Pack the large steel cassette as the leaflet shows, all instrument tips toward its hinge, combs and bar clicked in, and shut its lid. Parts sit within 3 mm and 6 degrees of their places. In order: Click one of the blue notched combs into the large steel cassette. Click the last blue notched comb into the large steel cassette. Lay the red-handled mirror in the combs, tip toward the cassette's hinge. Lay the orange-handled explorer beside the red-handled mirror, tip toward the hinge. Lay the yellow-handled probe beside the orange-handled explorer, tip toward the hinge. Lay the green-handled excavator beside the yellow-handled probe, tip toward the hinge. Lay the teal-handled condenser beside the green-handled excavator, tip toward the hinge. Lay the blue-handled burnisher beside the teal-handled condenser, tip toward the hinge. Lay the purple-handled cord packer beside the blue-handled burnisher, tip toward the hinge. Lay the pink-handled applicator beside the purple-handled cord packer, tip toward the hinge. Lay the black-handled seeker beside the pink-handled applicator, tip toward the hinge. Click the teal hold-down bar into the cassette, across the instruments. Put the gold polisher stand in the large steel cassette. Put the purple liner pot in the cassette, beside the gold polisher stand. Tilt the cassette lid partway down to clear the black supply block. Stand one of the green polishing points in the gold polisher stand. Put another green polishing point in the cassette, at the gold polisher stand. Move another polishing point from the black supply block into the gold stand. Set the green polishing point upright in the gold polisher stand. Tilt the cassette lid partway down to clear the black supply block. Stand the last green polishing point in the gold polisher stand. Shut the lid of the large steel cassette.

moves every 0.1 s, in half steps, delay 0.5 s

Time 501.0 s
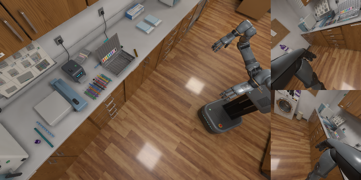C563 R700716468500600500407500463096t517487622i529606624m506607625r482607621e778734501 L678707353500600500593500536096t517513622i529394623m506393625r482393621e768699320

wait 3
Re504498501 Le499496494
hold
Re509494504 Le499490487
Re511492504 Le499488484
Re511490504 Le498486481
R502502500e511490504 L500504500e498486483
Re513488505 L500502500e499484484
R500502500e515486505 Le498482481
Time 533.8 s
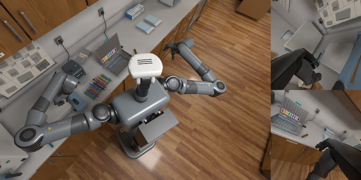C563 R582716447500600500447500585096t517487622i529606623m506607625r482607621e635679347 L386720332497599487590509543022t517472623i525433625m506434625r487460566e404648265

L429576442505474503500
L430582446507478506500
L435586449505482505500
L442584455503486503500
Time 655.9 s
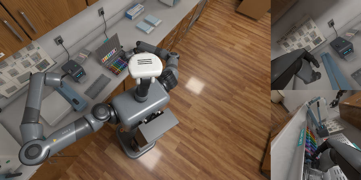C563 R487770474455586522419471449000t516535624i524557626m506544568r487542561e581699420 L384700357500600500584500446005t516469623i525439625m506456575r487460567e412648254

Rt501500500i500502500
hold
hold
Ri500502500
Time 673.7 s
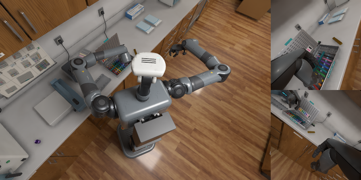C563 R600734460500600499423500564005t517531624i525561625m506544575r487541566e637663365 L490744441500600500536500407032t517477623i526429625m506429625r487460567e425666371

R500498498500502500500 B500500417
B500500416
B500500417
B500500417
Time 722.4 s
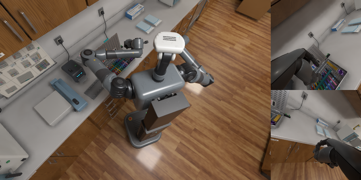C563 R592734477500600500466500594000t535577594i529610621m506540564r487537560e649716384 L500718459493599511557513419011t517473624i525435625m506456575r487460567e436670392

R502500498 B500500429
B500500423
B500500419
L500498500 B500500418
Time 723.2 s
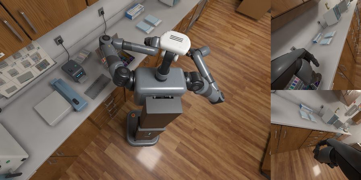C563 R637734452500600500500500600000t535577594i529610621m506540564r487537560e658716345 L545718466497599513526513404011t517473624i525435625m506456575r487460567e461670426

B500500429
B500500434
B500500439
B500500446
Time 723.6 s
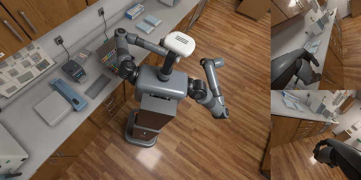C563 R663734426500600500525500597000t535577594i529610621m506540564r487537560e657716317 L576718463500599513502513401011t517473624i525435625m506456575r487460567e486670444

B500500454
L498500502 B500500463
R498500502 B500500473
R497500503 B500500482
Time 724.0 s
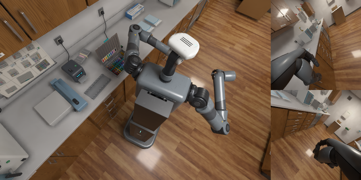C563 R679734398500600500545500589000t535577594i529610621m506540564r487537560e650716293 L603717453503599513481513403011t517473624i525435625m506456575r487460567e510670454

L495500503 B500500492
R499498504 B506500498
B518500501
L503502503 B533500501
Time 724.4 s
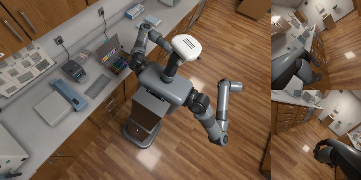C563 R687734378500600500558500582000t535577594i529610621m506540564r487537560e642716278 L619717443505599513467513407011t517473624i525435625m506456575r487460567e528670458

B546500501
B554500501
B556500501
B551500500
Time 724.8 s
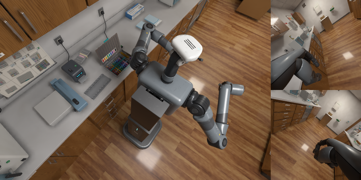C563 R688734374500600500560500580000t535577594i529610621m506540564r487537560e641716276 L622717441505599513464514408011t517473624i525435625m506456575r487460567e532670459

B543500500
B530500500
B515500500
B504500503
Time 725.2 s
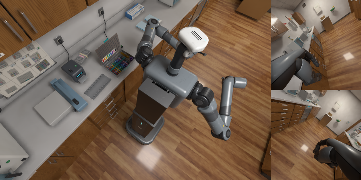C563 R699734390500600500560500580000t535577594i529610621m506540564r487537560e652716291 L633717456505599513464514408011t517473624i525435625m506456575r487460567e542670474

B499500508
B499500516
B500500524
B501500532
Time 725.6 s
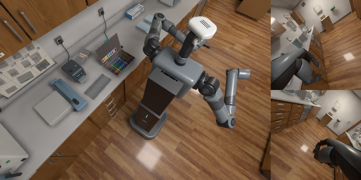C563 R711734406500600500560500580000t535577594i529610621m506540564r487537560e664716306 L644718472505599512464513408011t517473624i525435625m506456575r487460567e553670489

R501502506 L501504506 B502500538
L497500503 B502500543
L496498499 B501500548
B501500554
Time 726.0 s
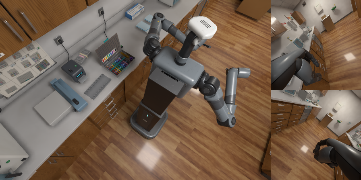C563 R710734408500600500559500581000t535577594i529610621m506540564r487537560e665716309 L642717473505599513466514407011t517473624i525435625m506456575r487460567e551670489

B502500560
R500500502 B502500566
B502500569
R498500502 L498500502 B503500573
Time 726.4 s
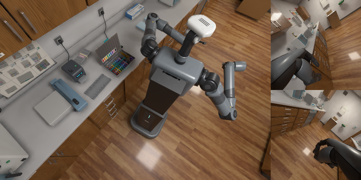C563 R705734425500600500549500587000t535577594i529610621m506540564r487537560e672716321 L631718482503599513476513404011t517473624i525435625m506456575r487460567e538670487

B503500576
B503500580
B502500582
B503500585
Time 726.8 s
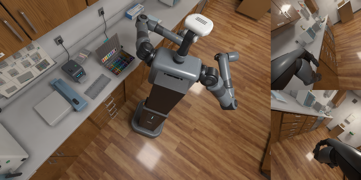C563 R693734448500600500533500594000t535577594i529610621m506540564r487537560e679716340 L610718492501599513494513401011t517473624i525435625m506456575r487460567e518670481

B503500585
B503500585
B502500585
B503500584
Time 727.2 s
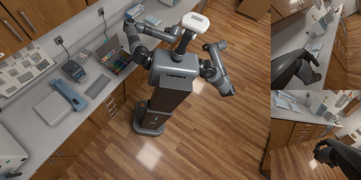C563 R672734476500600500511500599000t535577594i529610621m506540564r487537560e683716367 L581718499498599513516513402011t517473624i525435625m506456575r487460567e494670468

B503500584
B503500581
B502500577
R500500500 B502500574
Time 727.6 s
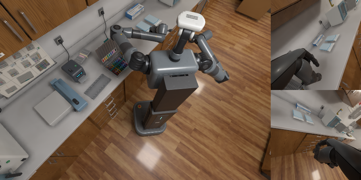C563 R642734500500600500485500599000t535577594i529610621m506540564r487537560e680716398 L548718500495599512540513409011t517473624i525435625m506456575r487460567e472670447

B503500572
B503500568
B502500562
B502500557
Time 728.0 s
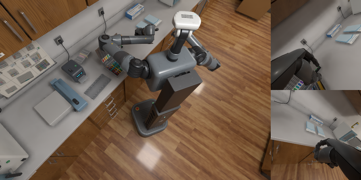C563 R608734515500600500461500592000t535577594i529610621m506540564r487537560e670716426 L517718492492599511561513422011t517473624i525435625m506456575r487460567e456670422

R502498498 B502500550
B501500545
L502500500 B501500538
B501500533
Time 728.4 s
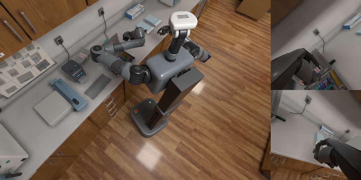C563 R576734521500600500442500582000t535577594i529610621m506540564r487537560e655716447 L492717479490599509577513437011t517473624i525435625m506456575r487460567e448670398

R502500500 B501500526
B501500518
R504500501 L503498503 B501500511
hold
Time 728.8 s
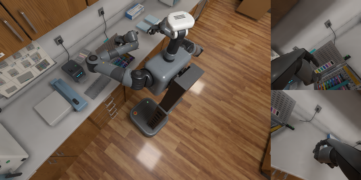C563 R552734521500600500430500572000t535577594i529610621m506540564r487537560e642716461 L476718466489599507586513450011t517473624i525435625m506456575r487460567e445670379

L502500500
hold
hold
hold
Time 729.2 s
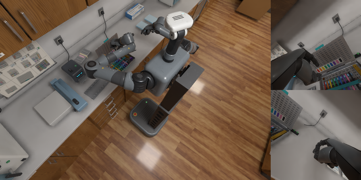C563 R540734520500600500425500566000t535577594i529610621m506540564r487537560e635716467 L469718458488599506589513457011t517473624i525435625m506456575r487460567e445670369

L488496508504502499500
L473492519513504499500
L453494539525508497500
L436498560536508495500
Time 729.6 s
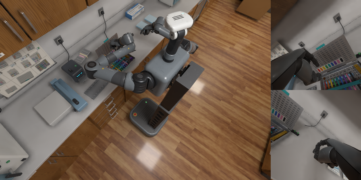C563 R539734520500600500424500565000t535577594i529610621m506540564r487537560e634716467 L468718458488599506590513458011t517473624i525435625m506456575r487460567e445670369

L428496570542504493500e495522474
L427492572545500491500e498526481
L437488564541496492500e501528494
R500500500 L448488550534492493500e502526498
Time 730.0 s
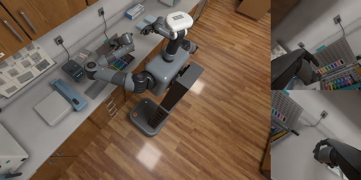C563 R539734520500600500424500565000t535577594i529610621m506540564r487537560e634716467 L466717460489599510589515457011t517473624i525435625m506456575r487460567e444671367

L465492531526490495500e503520505
L480496518517492496500
L492500509
hold
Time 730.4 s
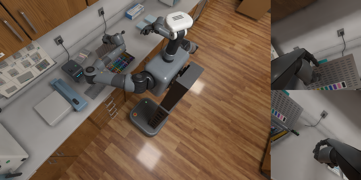C563 R539734520500600500424500565000t535577594i529610621m506540564r487537560e634716467 L451715476494592538589522460011t517473624i525435625m506456575r487460567e443675362

L500500500502500500500
hold
hold
L502510498
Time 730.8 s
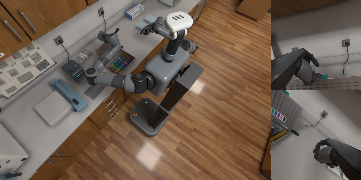C563 R539734520500600500424500565000t535577594i529610621m506540564r487537560e634716467 L443713484495584554592525470011t517473624i525435625m506456575r487460567e444679363

L505520497
L507530495502500500500
L508534493t500497500i500503500
L507530495t501496499i500505499m500500499r500500499
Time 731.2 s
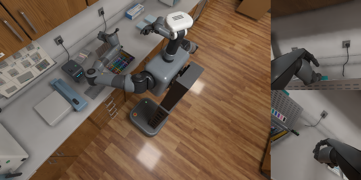C563 R539734520500600500424500565000t535577594i529610621m506540564r487537560e634716467 L443713484495583555592525470011t517473624i525435625m506456575r487460567e444680362

L507518497t500498500i500502500m500500499
R502500500 L510508494502500502500t500499500m500500501
L519498488503500505500m500500501e499498496
L535494473505498507500r500500501e497500485
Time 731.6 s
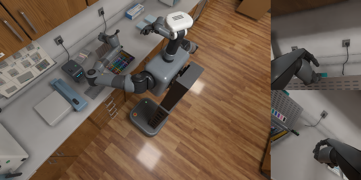C563 R539734520500600500424500565000t535577594i529610621m506540564r487537560e634716467 L444717484495583556592525470011t517473624i525435625m506456575r487460567e444682362

L552494460507500508500e498508479
R498498498 L566500449508500510500i500501499e501518478
L574506442510500512500e502522480
L574516442509500514500i500502499e505528485
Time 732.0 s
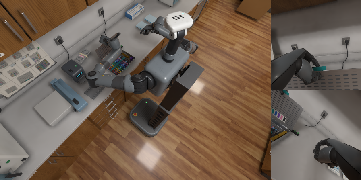C563 R539734520500600500424500565000t535577594i529610621m506540564r487537560e634716467 L445722483495582556592526471007t517470623i525438625m506456575r487460566e445685361

R500500500 L573528446509500514500e510534494
L573538448510500512500e513540497
L568546449510500512500e516546499
L563554452510500512500i500500501e520550504
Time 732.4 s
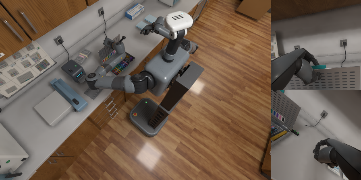C563 R539734520500600500424500565000t535577594i529610621m506540564r487537560e634716467 L456721475489579560590533472008t517470623i525437625m506456575r487460567e444687358

L558560457509500514500e523552507
L548562465508500512500i500499500e523546509
L538556474506500510500
L524542483505500507500t500499500
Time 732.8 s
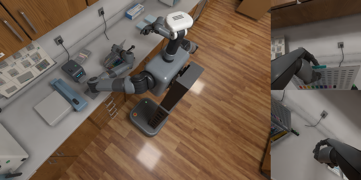C563 R539734520500600500424500565000t535577594i529610621m506540564r487537560e634716467 L471726463481573566586544476007t517470623i525438624m506456575r487460567e446694355

L514526491503500505500e514524493
R502500500 L507514495e510516492
hold
hold
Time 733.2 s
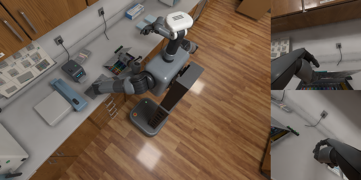C563 R539734520500600500424500565000t535577594i529610621m506540564r487537560e634716467 L483737454475566571582554479007t517470624i525438625m506456575r487460567e451704356

Lt501498500
hold
hold
Rt500498503
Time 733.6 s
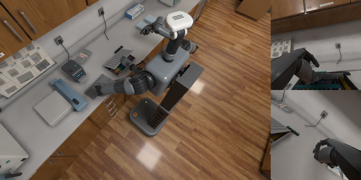C563 R539734520500600500424500565000t535577594i529610621m506540564r487537560e634716467 L487744451472563572580557481008t516471624i525437625m506456575r487460567e454710356

Rt499484515i500499501m500500502r500501500
Rt493453530i500497502m500501505r500501502 Lt501498499
Rt486427527i499496502m500502507r500501504
Rt485434515m500501506r500502506
Rt488452500i500498501m500502505r500502505
R498500500t493475495m500502504
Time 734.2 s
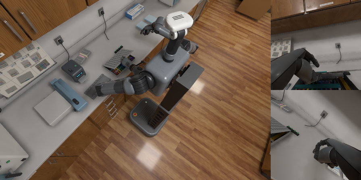C563 R539734520500600500424500565000t535576596i529610621m506540564r487537560e634716467 L487744451472563572580557481008t516470624i525437625m506456575r487460567e454710356

Lt501497499
hold
Lt501497500
hold
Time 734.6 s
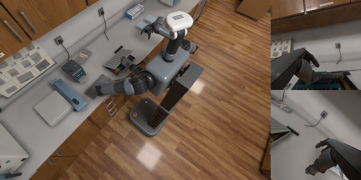C563 R539734520500600500424500565052t522505626i529606623m506542572r487539564e634716467 L487744451472563572580557481008t517470623i525437625m506456575r487460567e454710356

Rt500499500
hold
hold
R489496502502502498500t500502501i499493502
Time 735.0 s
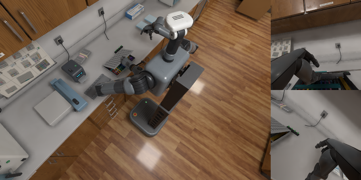C563 R539734520500600500424500565070t517488622i529606623m506544575r487540566e634716467 L487744451472563572580557481007t517470624i525437625m506456575r487460567e454710356

R477494503505504497500t500508502i499487502
R463500500505506495500t500511502i499484501
R454508494505508495500t500511501i499489500 L498500500
R453512492508508493500t499512500i499490499
R453514492508508493500t500510500i499489500
R453516490508508493500t500511500i499488500 Lt501498499
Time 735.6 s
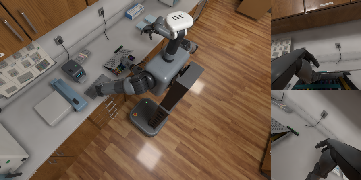C563 R538734520500600500425500566070t517487622i529604624m506544575r487540566e633716468 L487744451472563572580557481007t517470624i525437625m506456575r487460567e454710356

R453516490507508495500t500511500i499488500
R453516490507508495500t500510500i499488500
R455516490508508493500t500509500i499488500
R455516488508508493500t500508500i500495500 Lt501498500
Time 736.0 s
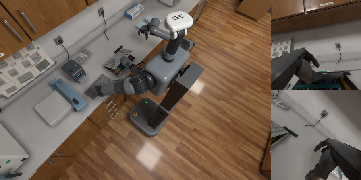C563 R529735520505600505428500570048t517501624i527587625m506544575r487540566e626716474 L487744451472563572580557481007t517470624i525437625m506456575r487460567e454710356

R454516488508508493500t500509500i500495500
R453518490508508493500t500511500
R455518490505508495500t500501499i500495499
R455516488505510495500t500505499i499492498m500500497r500501498
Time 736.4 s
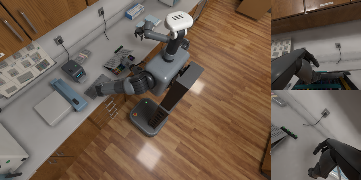C563 R519739518510599509433500574028t517514624i526572625m506544575r487540566e616717480 L487744451472563572580557481007t517470623i525437625m506456575r487460567e454710356

R455516488508510493500t500503500i500501500m500501500r500500501
R453516490508508493500t500504500i500499500m500499500r500500501
R455518490506508493500t500500501i501504501m500500502e444500504
R455518490505508495500t500501500
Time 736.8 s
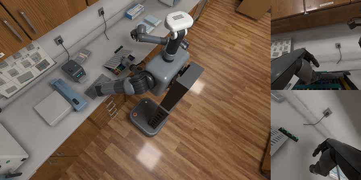C563 R509742516516598514438499578013t517524624i525564625m506544575r487540566e604720483 L487744451472563572580557481007t517470624i525437625m506456575r487460567e454710356

R455516490505508495500 Lt500498499
R455516490508508493500
R455516490508508493500
R453518490505508495500 Lt500498500
